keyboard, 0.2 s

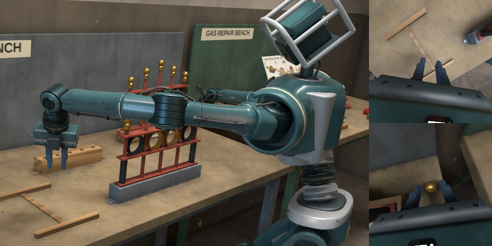R 93 666 2289, -51 73 46, 67 0 74, 48. L -288 548 1293, -1 97 26, 100 0 5, 26. Base. Camera 700, 3 29 96, 99 -12 0

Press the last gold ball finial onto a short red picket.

R> f1
